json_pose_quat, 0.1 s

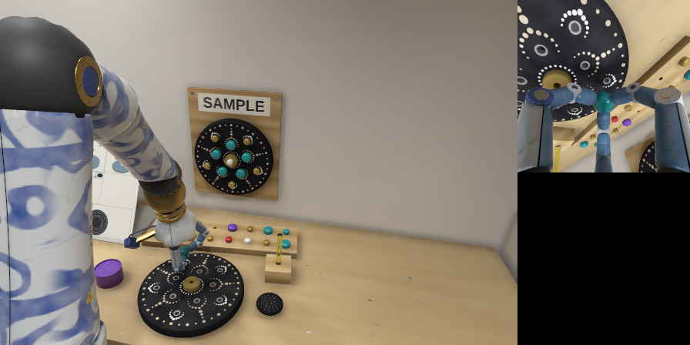R 450 135 868, 29 10 -95, 85 43 30, 22, tips 0 -19 131, 16 9 131, -17 9 131. Base. Camera -44 -263 1377, 82 36 -44, 41 -91 1
{"arm": {"position": [0.450, 0.135, 0.868], "rotation": [0.098, 0.519, 0.841, 0.121], "gripper": 0.022, "thumb": [0.000, -0.019, 0.131], "index": [0.016, 0.009, 0.131], "middle": [-0.017, 0.009, 0.131]}, "base": [0.000, 0.000, 0.000]}

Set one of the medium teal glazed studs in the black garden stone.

{"arm": {"position": [0.417, 0.099, 0.864], "rotation": [0.053, 0.516, 0.853, 0.058], "gripper": 0.007, "thumb": [0.000, -0.013, 0.128], "index": [0.008, 0.005, 0.126], "middle": [-0.008, 0.005, 0.126]}}
